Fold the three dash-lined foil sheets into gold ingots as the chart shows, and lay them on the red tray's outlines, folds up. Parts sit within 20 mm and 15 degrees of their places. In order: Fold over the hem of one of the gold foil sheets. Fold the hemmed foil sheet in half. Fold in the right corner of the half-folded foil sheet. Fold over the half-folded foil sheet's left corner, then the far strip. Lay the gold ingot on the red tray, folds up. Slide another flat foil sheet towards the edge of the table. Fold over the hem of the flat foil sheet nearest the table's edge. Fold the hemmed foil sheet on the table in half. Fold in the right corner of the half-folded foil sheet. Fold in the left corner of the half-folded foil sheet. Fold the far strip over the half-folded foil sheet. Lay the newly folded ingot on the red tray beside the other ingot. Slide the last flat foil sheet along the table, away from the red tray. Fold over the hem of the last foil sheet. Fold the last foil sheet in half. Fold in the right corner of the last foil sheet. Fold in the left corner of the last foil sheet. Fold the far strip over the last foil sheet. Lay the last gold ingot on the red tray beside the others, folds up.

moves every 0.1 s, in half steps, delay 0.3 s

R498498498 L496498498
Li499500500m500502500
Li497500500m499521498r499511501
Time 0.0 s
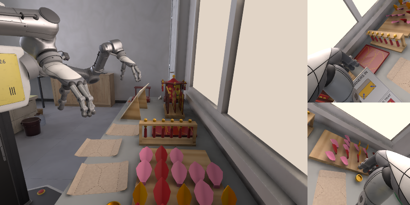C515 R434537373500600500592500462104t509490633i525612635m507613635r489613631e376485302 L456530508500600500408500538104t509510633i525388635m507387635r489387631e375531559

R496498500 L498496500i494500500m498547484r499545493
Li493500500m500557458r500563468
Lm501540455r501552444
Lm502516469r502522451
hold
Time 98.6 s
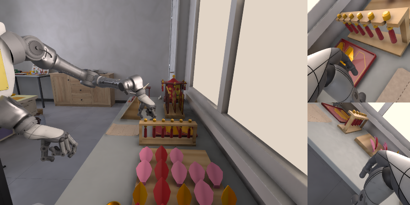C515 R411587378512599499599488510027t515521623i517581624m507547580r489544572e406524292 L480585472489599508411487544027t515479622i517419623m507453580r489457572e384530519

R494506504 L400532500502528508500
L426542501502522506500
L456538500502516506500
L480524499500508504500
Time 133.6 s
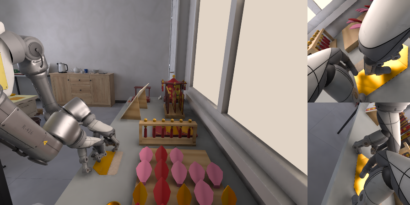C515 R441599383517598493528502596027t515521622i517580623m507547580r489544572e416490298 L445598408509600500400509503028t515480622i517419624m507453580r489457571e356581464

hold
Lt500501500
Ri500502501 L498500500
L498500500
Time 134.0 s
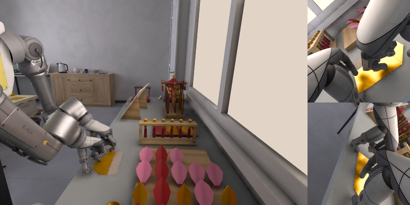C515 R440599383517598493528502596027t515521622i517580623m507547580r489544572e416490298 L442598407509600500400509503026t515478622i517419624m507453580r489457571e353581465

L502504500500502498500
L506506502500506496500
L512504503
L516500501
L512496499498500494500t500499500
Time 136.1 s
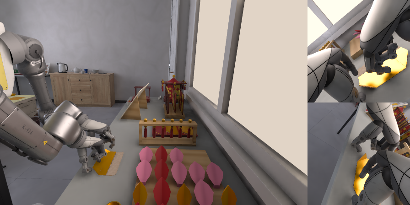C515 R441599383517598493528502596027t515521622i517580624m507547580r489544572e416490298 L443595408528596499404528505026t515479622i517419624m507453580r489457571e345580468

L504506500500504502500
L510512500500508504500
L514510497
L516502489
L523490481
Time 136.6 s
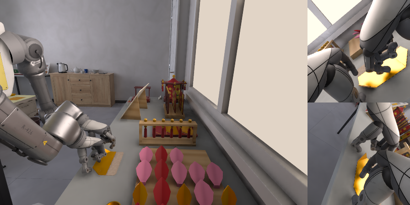C515 R440599383517598493528502596027t515521622i517581623m507547580r489544572e416490298 L445596408526596498404526508026t515479622i517419624m507453580r489457571e347579470

L527484477
L525490479
L521498483
L512508489
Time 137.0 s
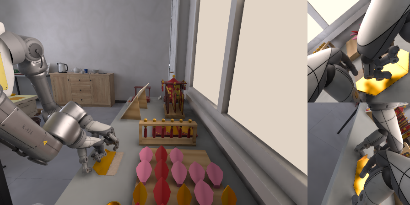C515 R440599383517598493528502596027t515521622i517580623m507547580r489544572e416490298 L450595405526597498404526509027t515479622i517419624m507453580r489457571e353581467

L506512492
hold
L500500500500500502500
L508490500501498514500e538500494
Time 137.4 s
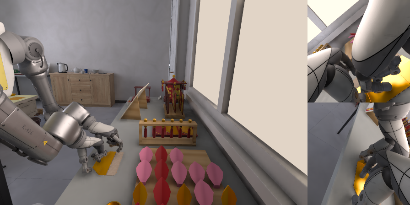C515 R440599383517598493528502596027t515521622i517580623m507547580r489544572e416490298 L453597402526597498404526509027t515479622i517419624m507453580r489457571e356581464

L516480501501494526500e569500479
Ri500502502 L532482503502492540500
L540492504504492546500
L534500501502494540500
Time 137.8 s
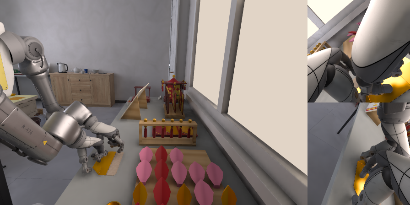C515 R440599383517598493528502596027t515521622i517581623m507547580r489544572e416490298 L454595402516599498402516507026t515479622i517419624m507453580r489457571e363581462

L520506501503496528500
L506504500501498514500
L500500500
hold
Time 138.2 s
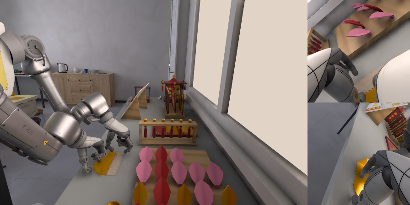C515 R441599383517598493528502596027t515521622i517580623m507547580r489544572e416490298 L460596403490599500401490503026t515479622i517419624m507453580r489457571e377580455

hold
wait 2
L500500500
hold
hold
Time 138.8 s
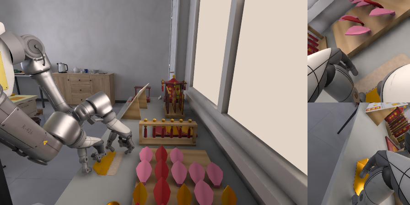C515 R440599383517598493528502596027t515521622i517580624m507547580r489544572e416490298 L460596403486599500401486502026t515479622i517419624m507453580r489457571e380580453

hold
L494510500500500498500
Ri500503501 L488518499500502496500
L486514499
L486504499
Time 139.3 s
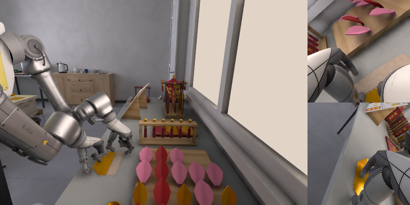C515 R440599383517598493528502596027t515521622i517580624m507547580r489544572e416490298 L461596403486599500401486502026t515479622i517419624m507453580r489457571e380580454

L486504499
L488504499i500501500
L490500500
L492498500
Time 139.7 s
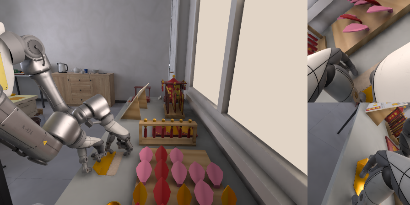C515 R440599383517598493528502596027t515521622i517581623m507547580r489544572e416490298 L458598403488599500401488503027t515479622i517419623m507453580r489457571e377581455

L494492500502500508500
L496486500501500512500i500503500
L496482500499500512500
L496482500500500510500i501504499
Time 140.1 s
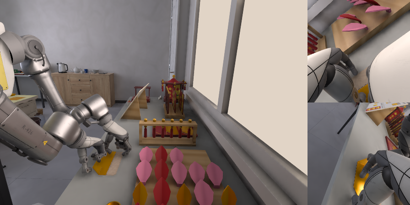C515 R440599383517598493528502596027t515521622i517580623m507547580r489544572e416490298 L457598403488599500401488503027t515479622i516418624m507453580r489457571e376581454

L506490498i501505499
L516498499500500500500i501505499
Ri499502502 L516500499
L506500500500500498500i500499500
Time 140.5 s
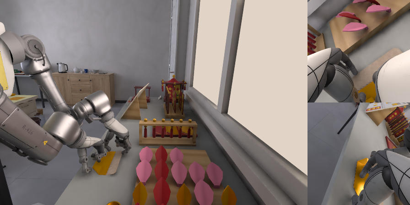C515 R440599383517598493527502596027t515521622i517580623m507547580r489544572e416490298 L456595403480598500402480503027t515479622i516418624m507453580r489457571e381580452

hold
L498498500
Li500499500
hold
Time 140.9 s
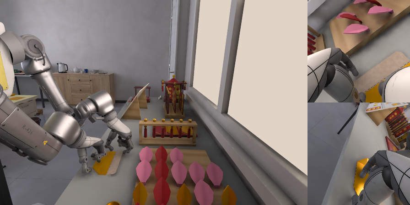C515 R440599383517598493527502596027t515521622i517580623m507547580r489544572e416490298 L459595403480598500402480503025t515479622i517422623m507453580r489457571e382580452

L500506500500498498500
L502516502500496496500
Ri499503501 L496518502
L488512501500498498500
L484498499
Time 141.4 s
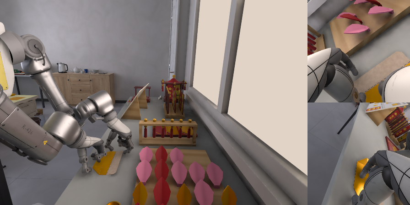C515 R440599383517598493527502596027t515521622i517580624m507547580r489544572e416490298 L459596403481598500402481502026t515479622i517420623m507453580r489457571e381580452

L484488499500500502500
L486478499500500506500i499500501
L482474499502500506500
L476478499502500504500
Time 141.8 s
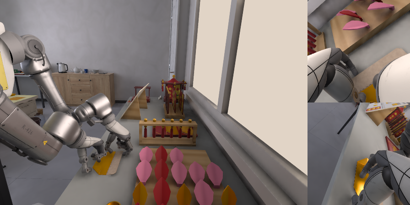C515 R440599383517598493527502596027t515521622i517581623m507547580r489544572e416490298 L458598404483599500401483501026t515479622i517420623m507453580r489457571e378581453

L466484501
L456494500500500500500e476504509
L452504500500500498500i500500499
L458514498500500496500
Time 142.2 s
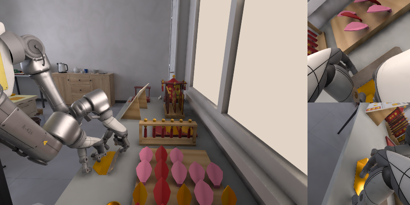C515 R440599383517598493527502596027t515521622i517580623m507547580r489544572e416490298 L454594404480598500402480501027t515479622i516419624m507453580r489457571e379581452

L468524499500500496500
R500496490 L480524499i500501500
R503480474
R512468452i500500501 L502496498500500498500
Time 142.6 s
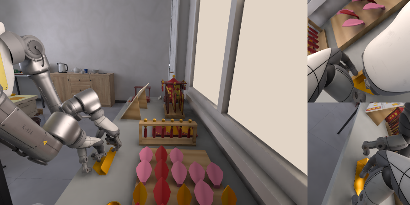C515 R440599383517598493528502596027t515521622i517581623m507547580r489544572e416490298 L445594404481598500402481500027t515479622i517419623m507453580r489457571e371582454

R523462433i500498499 L508488494500500494500i500500501
R529464421 L515484485500500492500
R531466419i500498499 L519492469500500490500
R527472429 L520502459499500488500
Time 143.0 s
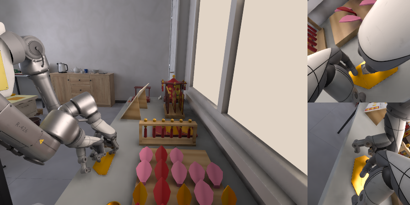C515 R442594376517598493528502596028t515521622i516583625m507547580r489544572e414484291 L443597404483599500401483500026t515479622i517420623m507453580r489457571e368582455

R520478447 L520508457499500486500
R511486468 L516508463501500488500
R505494488 L511506472500500492500
R500498498 L507502482498500494500
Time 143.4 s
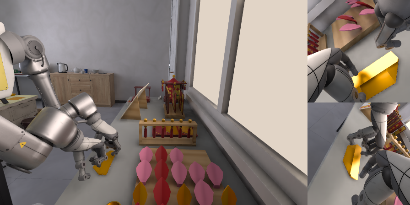C515 R449588360517598493528502596027t515521622i517580624m507547580r489544572e409479280 L448596397491600500400491500026t515479622i517420624m507453580r489457571e370583451

hold
hold
hold
hold
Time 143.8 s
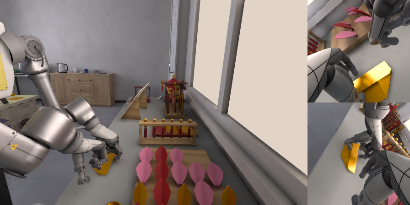C515 R450587358517598493528502596027t515521622i517580624m507547580r489544572e409478279 L451597392496600500400496500026t515479622i517420624m507453580r489457571e371583449

L500506498t500499500i500502500
L500512498t501495500i501505500
L500510498t501492500i501508500
L498504500t502490500i501510500
L498502500t501496500i501505500
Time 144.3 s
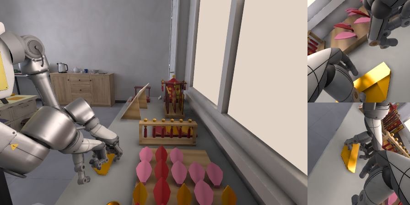C515 R450587358517598493528502596027t515521622i517580624m507547580r489544572e409478279 L451598391497600500400497500026t515479622i517420624m507453580r489457571e371583449

Lt500500499i500501500
Lt500498499i500502499m500500498r500500499
Lt500497499i500503499m500500496r500500497
Lr500500497
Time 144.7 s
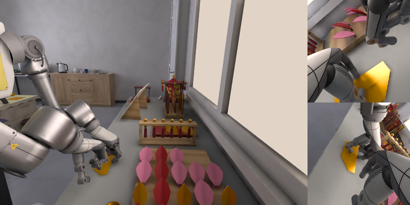C515 R450587358517598493528502596027t515521622i517580624m507547580r489544572e409478279 L451599391497600500400497500014t516471622i518429624m507453580r489457571e371583449

L498494500t500496500m500500497r500500497
L498484500m500500497r500500497
L498476500m500500497r500500497
L498472504t500497499i500504499m500500497r500499497e520496499
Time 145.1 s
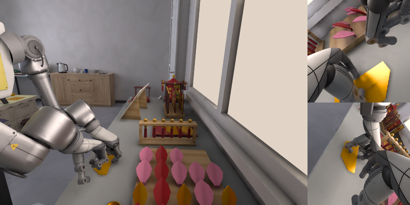C515 R450587358517598493528502596027t515521622i517580624m507547580r489544572e409478279 L451599391497600500400497500014t516471622i518429623m507453577r489457569e371583449

L501470528t500497499m500499498
L506468558r500499499
L508464586
L510462604
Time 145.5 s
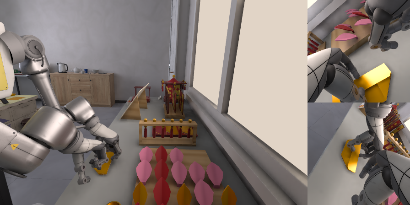C515 R450587358517598493528502596027t515521622i517580624m507547580r489544572e409478279 L451595391497600500400497500012t516469622i518430623m507453573r489456565e372583448

L507470614
L505478616e485480581
L501486616502500500500e476476585
L501490618
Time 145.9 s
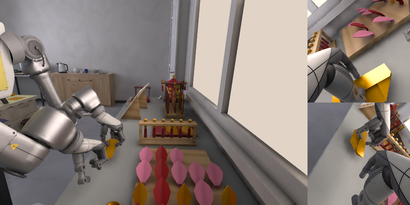C515 R450587358517598493528502596027t515521622i517580624m507547580r489544572e409478279 L453588408497600499400497500012t516470622i518430623m507452572r489455564e372581459

L503494618
L507496616
L517496613
L534498608
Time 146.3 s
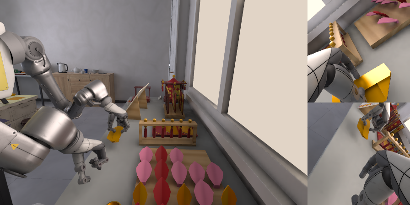C515 R450587358517598493528502596027t515521622i517580624m507547580r489544572e409478279 L454585436497600500400497501012t516470622i518430623m507452572r489455564e364574480

L558502593
L581506575
L598508552
L609510531502502498500
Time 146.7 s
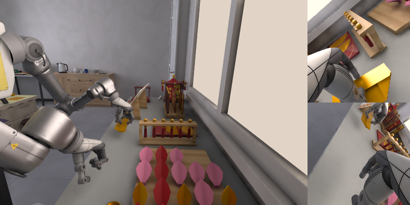C515 R450587358517598493528502596027t515521622i517580624m507547580r489544572e409478279 L460585460496600500400496501012t516470622i518430623m507452572r489455564e363568492

L613514515
L616516505
L616516499
L610514499
